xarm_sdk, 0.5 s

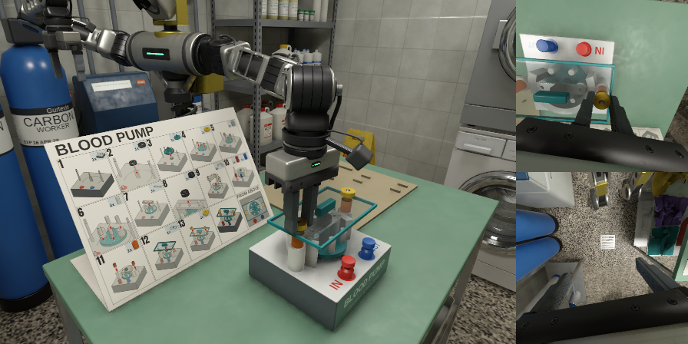R 295 -171 314, 0 0 -100, 0 100 0, 110. L 426 648 160, 0 0 -100, 94 -35 0, 26. Base. Camera 841 825 440, -78 -48 -40, -53 85 1
right.set_servo_cartesian([295.1, -171.3, 313.8, -180.0, 0.2, 179.9])
right.set_gripper_position(850)
left.set_servo_cartesian([426.1, 647.7, 160.5, 179.8, 0.2, 69.6])
left.set_gripper_position(199)
base.move(0.0, 0.0, 0.0)

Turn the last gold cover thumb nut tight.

right.set_servo_cartesian([295.0, -171.3, 313.8, -180.0, 0.2, 179.9])
left.set_servo_cartesian([425.9, 647.2, 160.4, 179.8, 0.1, 68.7])
left.set_gripper_position(276)
